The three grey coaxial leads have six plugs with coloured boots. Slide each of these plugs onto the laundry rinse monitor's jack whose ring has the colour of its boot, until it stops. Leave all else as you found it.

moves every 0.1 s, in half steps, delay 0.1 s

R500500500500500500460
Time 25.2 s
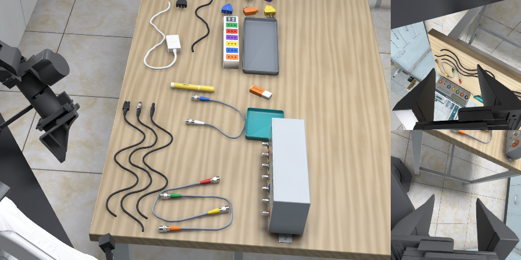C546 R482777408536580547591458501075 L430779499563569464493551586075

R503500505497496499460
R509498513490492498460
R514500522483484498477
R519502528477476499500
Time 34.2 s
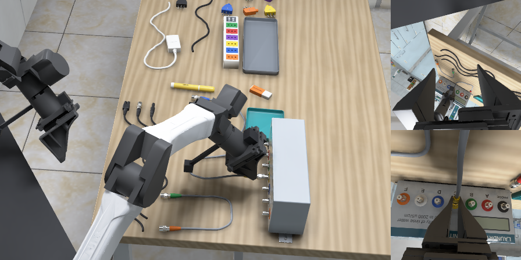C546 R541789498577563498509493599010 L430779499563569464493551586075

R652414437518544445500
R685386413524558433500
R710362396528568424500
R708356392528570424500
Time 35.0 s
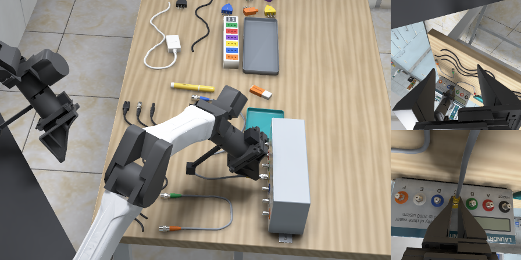C546 R543789497578562497509494599010 L430779499563569464493551586075

R560468489512514480500
R515492503506502494500
R482512514501494506500
R483512511
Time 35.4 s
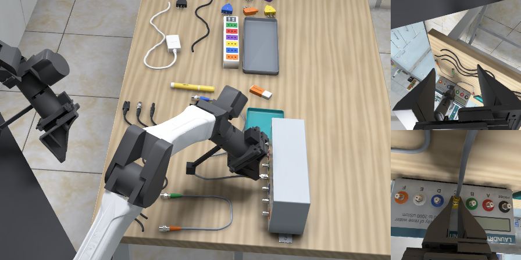C546 R541790498578563498508494600010 L430779499563569464493551586075

R494506506501498502500
R497504504
R496506505
hold
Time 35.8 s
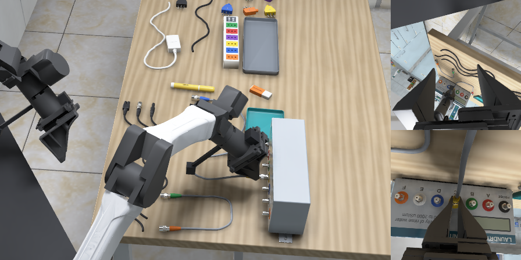C546 R541790498578563498507494600010 L430779499563569464493551586075

hold
hold
hold
hold
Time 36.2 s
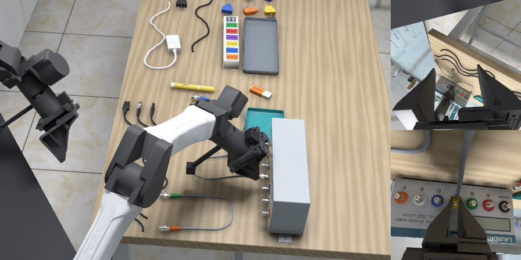C546 R541790498578563498507494600010 L430779499563569464493551586075

hold
hold
hold
hold
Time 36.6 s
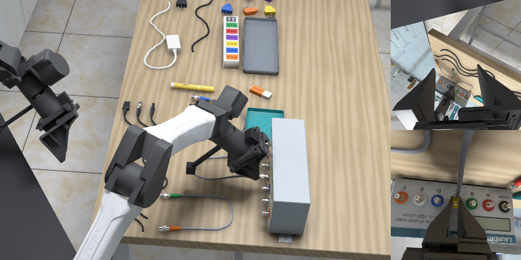C546 R541790498578563498507494600010 L430779499563569464493551586075

hold
hold
hold
hold
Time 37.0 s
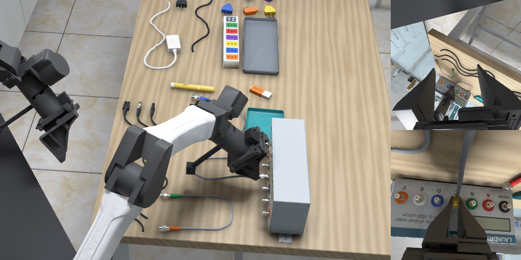C546 R541790498578563498507494600010 L430779499563569464493551586075

hold
hold
hold
hold
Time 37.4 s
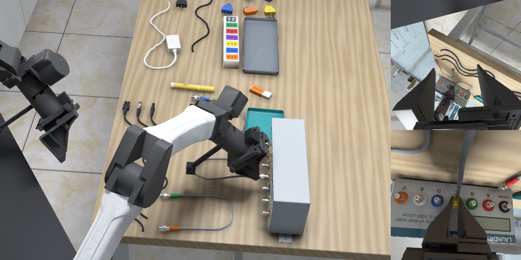C546 R541790498578563498507494600010 L430779499563569464493551586075

hold
hold
hold
hold
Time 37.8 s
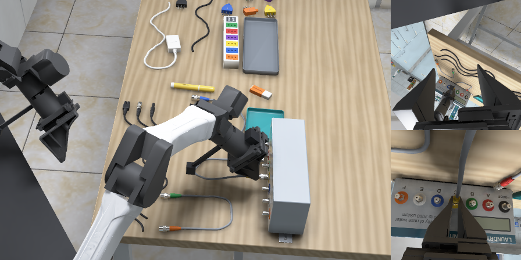C546 R541790498578563498507494600010 L430779499563569464493551586075

hold
hold
hold
hold
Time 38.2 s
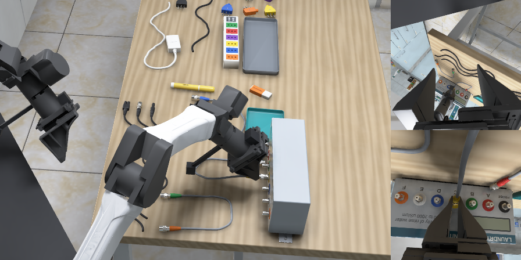C546 R541790498578563498507494600010 L430779499563569464493551586075

hold
hold
hold
hold
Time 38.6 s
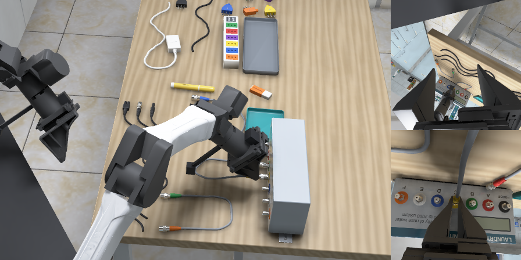C546 R541790498578563498507494600010 L430779499563569464493551586075

hold
hold
hold
hold
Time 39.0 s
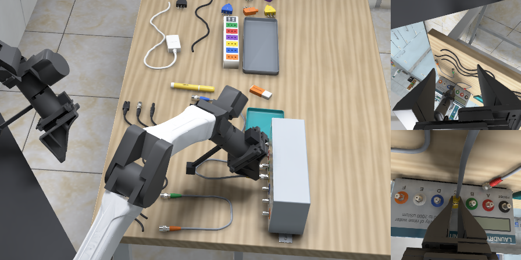C546 R541790498578563498507494600010 L430779499563569464493551586075

hold
hold
hold
hold
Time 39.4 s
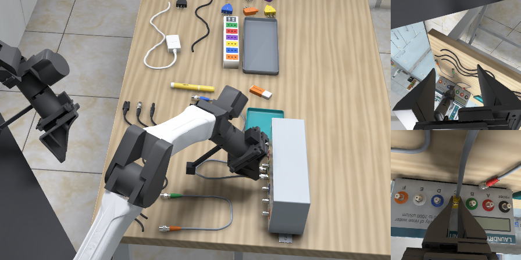C546 R541790498578563498507494600010 L430779499563569464493551586075

hold
hold
hold
hold
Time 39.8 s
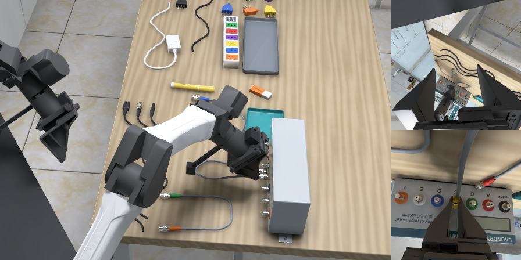C546 R541790498578563498507494600010 L430779499563569464493551586075

hold
hold
hold
hold
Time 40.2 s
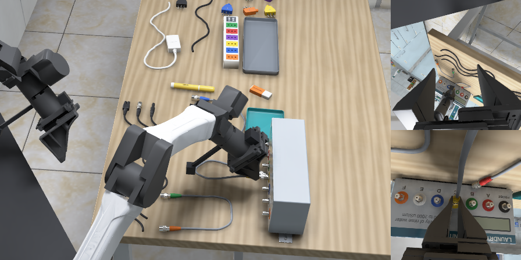C546 R541790498578563498507494600010 L430779499563569464493551586075

hold
hold
hold
hold
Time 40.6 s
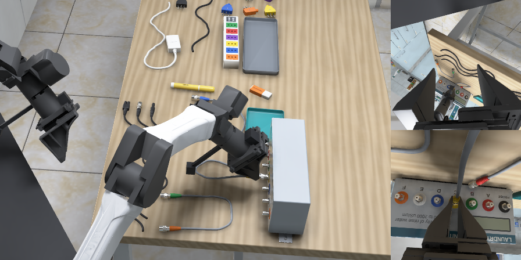C546 R541790498578563498507494600010 L430779499563569464493551586075

hold
hold
hold
hold
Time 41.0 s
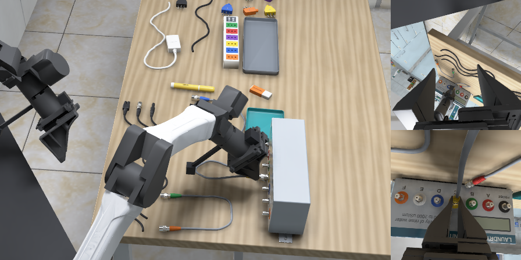C546 R541790498578563498507494600010 L430779499563569464493551586075

hold
hold
hold
hold
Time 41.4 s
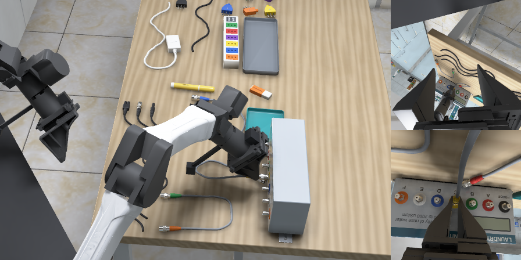C546 R541790498578563498507494600010 L430779499563569464493551586075

hold
hold
hold
hold
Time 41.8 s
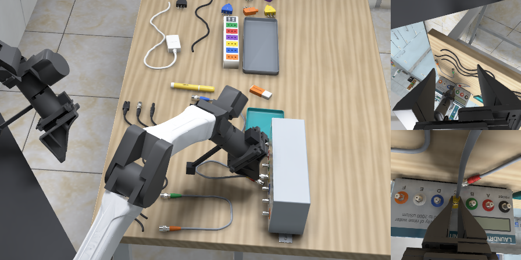C546 R541790498578563498507494600010 L430779499563569464493551586075

hold
hold
hold
hold
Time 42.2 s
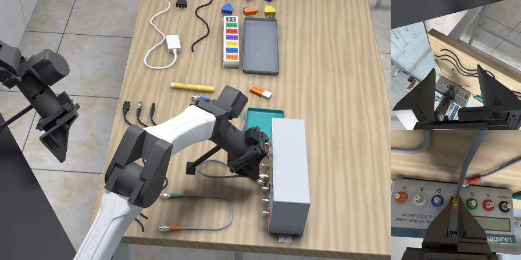C546 R541790498578563498507494600010 L430779499563569464493551586075

hold
hold
hold
hold
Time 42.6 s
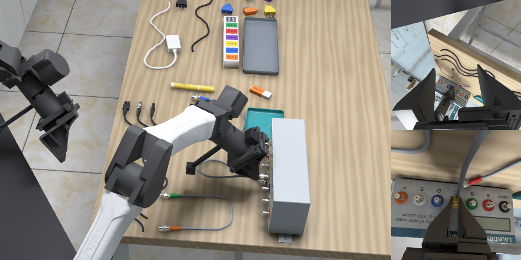C546 R541790498578563498507494600010 L430779499563569464493551586075

hold
hold
R499506503501498502516
hold
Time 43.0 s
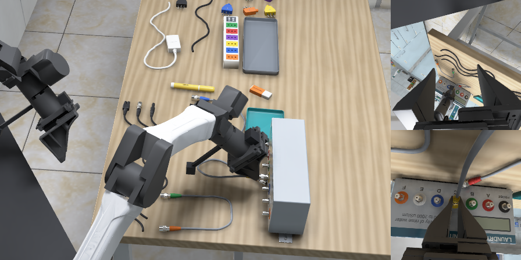C546 R541790498577563498507494600015 L430779499563569464493551586075

hold
hold
R497498504
R491474509
R483454518502498499500
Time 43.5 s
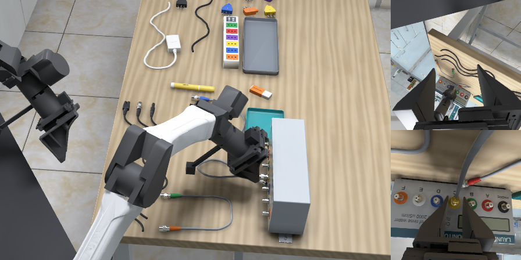C546 R540787499577564499507494600026 L430779499563569464493551586075

R466462547500490500500
R454488567497484499500
R460518571499484498500
R473542552500490500500
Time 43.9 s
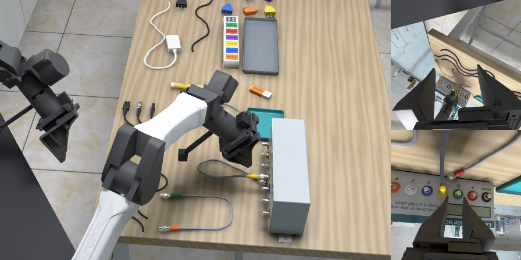C546 R534785509578563505499493600026 L430779499563569464493551586075

R486550525
R491544509496498502500
R496526502
hold
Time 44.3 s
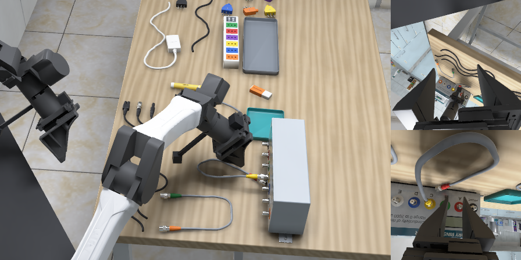C546 R532792512577563506497494600026 L430779499563569464493551586075

hold
hold
R502522499498500501506
R505534497
R504542500
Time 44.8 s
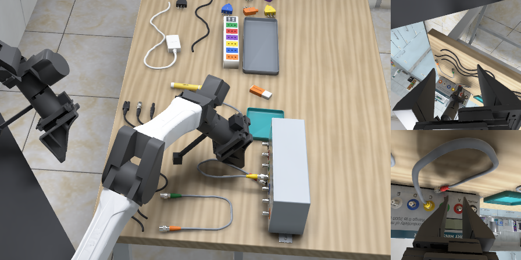C546 R533795512577563506497494600032 L430779499563569464493551586075

R505544497
R507538496
R506528494
R504518495
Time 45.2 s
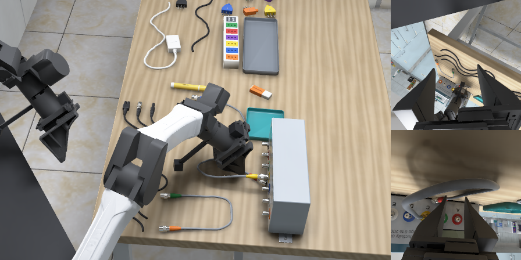C546 R534799512577563506497494600032 L430779499563569464493551586075

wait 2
R502514495498500501500
R502514495
hold
R502516495498500501468
R499516494
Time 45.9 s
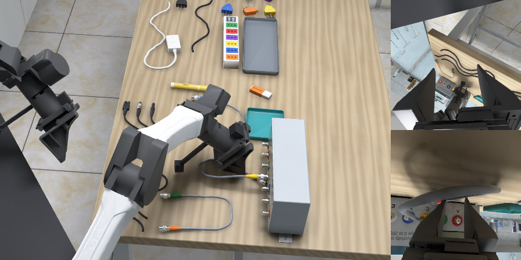C546 R534799513577563507497493600032 L430779499563569464493551586075

R497518495
hold
R499512494
R486506499
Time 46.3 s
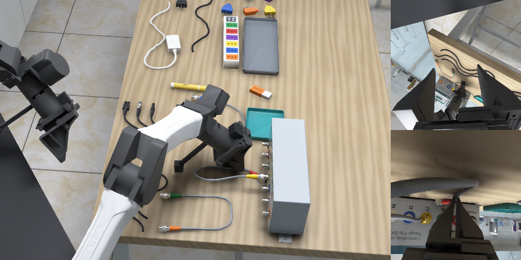C546 R533799513578562507497493600004 L430779499563569464493551586075

R476500501
R465502512
R459504522498498501500
R465502528
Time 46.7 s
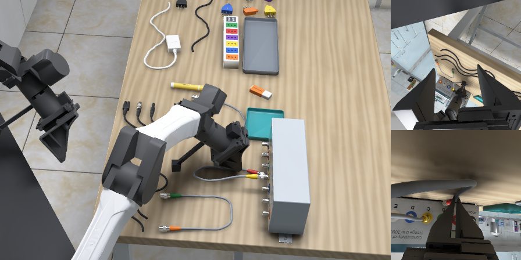C546 R529799515578563506498493600003 L430779499563569464493551586075

R474504523
R487504514
hold
hold
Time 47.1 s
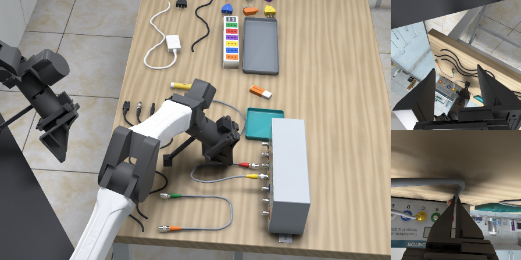C546 R526799518578563507497493600003 L430779499563569464493551586075

hold
hold
R497504499498500501524
hold
hold
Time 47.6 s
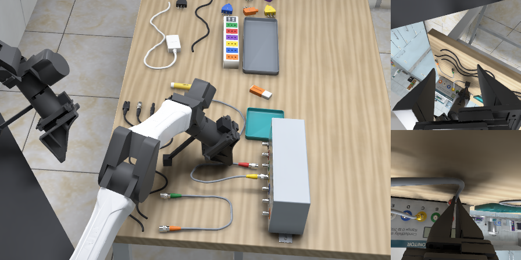C546 R526799518578563507497493600020 L430779499563569464493551586075

hold
R504506500
R519506497
R532506497
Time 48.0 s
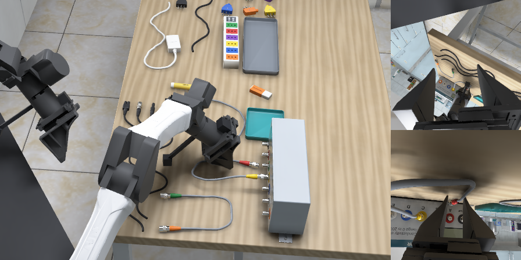C546 R527799518578563507497493600027 L430779499563569464493551586075

R551506493
R554506492
R544508493497500504500
R526510493
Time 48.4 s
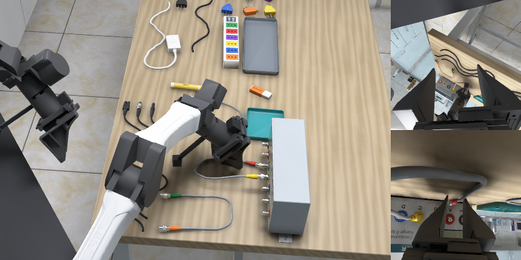C546 R536798517578563508497492600027 L430779499563569464493551586075

hold
hold
R505512493496502502500
hold
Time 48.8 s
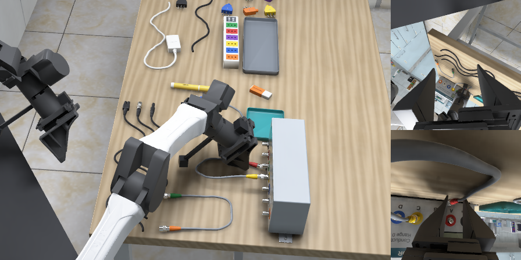C546 R536799517577563507496493600027 L430779499563569464493551586075

hold
hold
hold
hold
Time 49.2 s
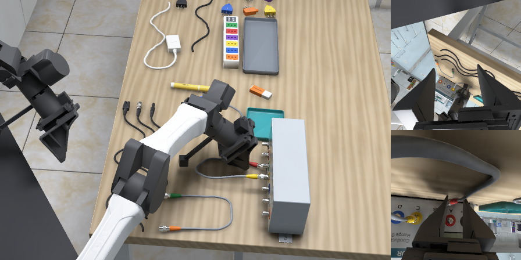C546 R537799517577563507497493600027 L430779499563569464493551586075

hold
R511500494504500500500
R517494498512500501500
R521492498518500500500
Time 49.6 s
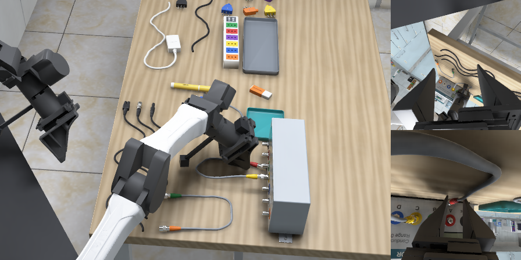C546 R538799517577564510496489599027 L430779499563569464493551586075

R526488502522500499500
R524486503520500499500
R524486503517500498500
hold
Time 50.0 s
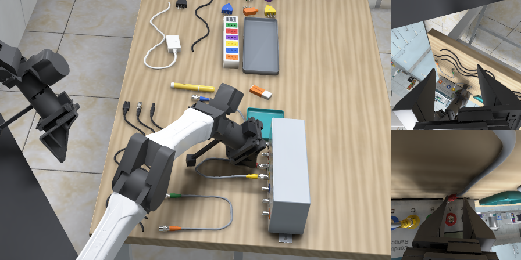C546 R542798518577562516496479598027 L430779499563569464493551586075

R505498497
hold
hold
R501498497501500502473
hold
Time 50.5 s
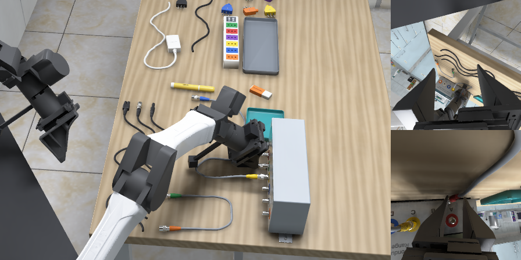C546 R542798518577561517496478597013 L430779499563569464493551586075

R501498497
hold
hold
R489492501502502499500
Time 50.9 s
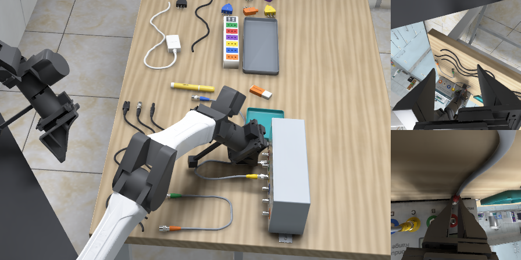C546 R542798518577562517496478597010 L430779499563569464493551586075

R472484503
R459464499505504497500
R446444501511508499500
R452440503521514498500
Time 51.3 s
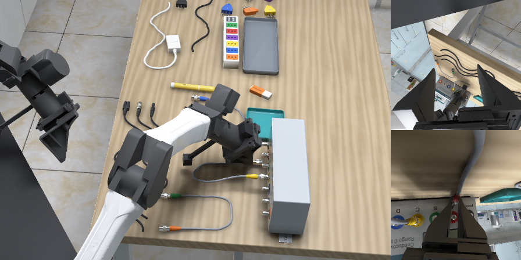C546 R534792518578561517500474597010 L430779499563569464493551586075

R471452504532518497500
R496476497526516498500
R520488494
R518492500
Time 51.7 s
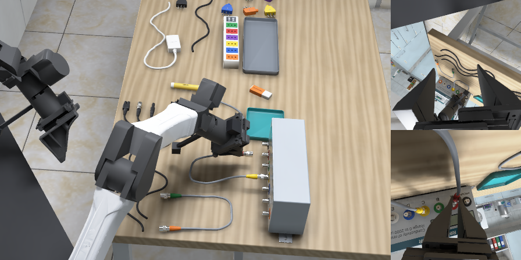C546 R533789517579558518507462592010 L430779499563569464493551586075

R513492500
hold
hold
R514498501
R524498499
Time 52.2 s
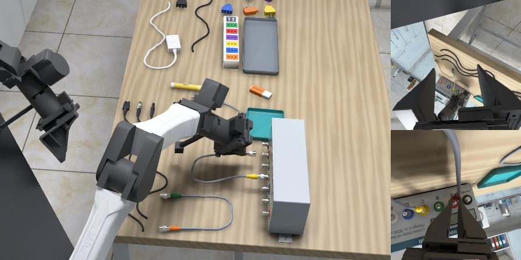C546 R534788517580558518507462592010 L430779499563569464493551586075

R529498498
R528500497
R532494492502504495500
R539488484502510490500
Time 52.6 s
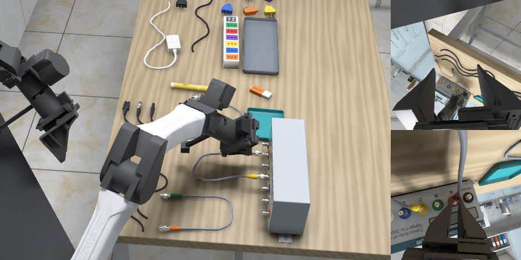C546 R538788517579558519506461592010 L430779499563569464493551586075

R541488483
R541488483
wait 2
R539500475499512494500
R539512466494512494500
R538516460491512496500
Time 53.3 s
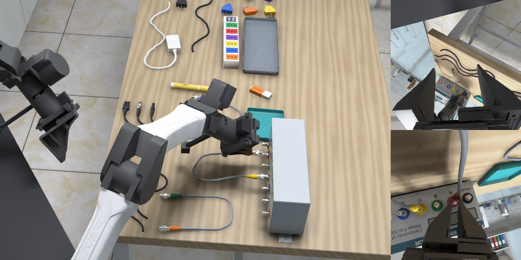C546 R539788516579558518507462592010 L430779499563569464493551586075

R534516457491512496500
R545510449492518493500
R557506445493522490500
R555506446
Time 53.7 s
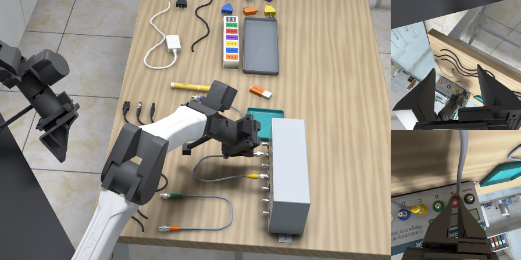C546 R540789516580557518507462592010 L430779499563569464493551586075

R555504446
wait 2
R550490462499512494500
R550476474504506495500
R570466465507512492500
R600452449509526479500
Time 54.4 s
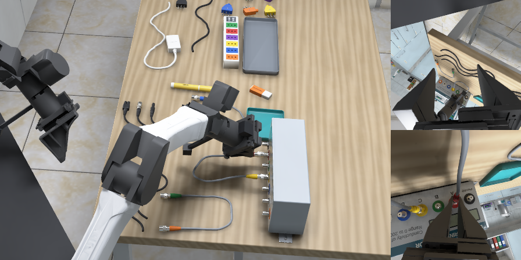C546 R540788516578559521505461592010 L430779499563569464493551586075

R643428424511544465500
R686400395516560453500
R724370359520576440500
R752346331524588431500
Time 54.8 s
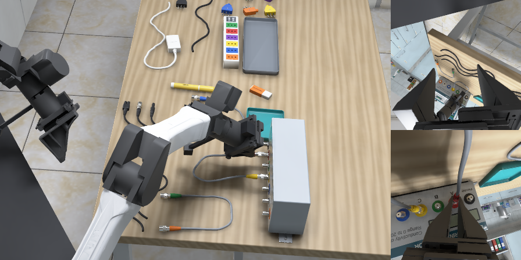C546 R542788514579559519506462592010 L430779499563569464493551586075

R752344326524590431500
R735352337522586434500
R701376371520570444500
R662404408517552455500
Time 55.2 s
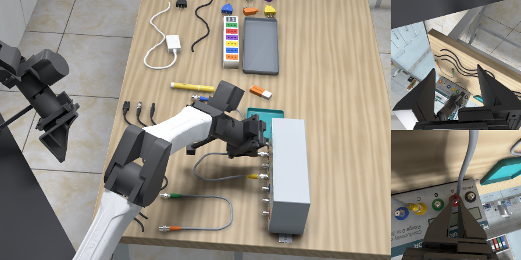C546 R543787514579558519506462592010 L430779499563569464493551586075

R618434440513536468500
R571462467509518482500
R522490491503504496500
R482516509499492507500
R486514507
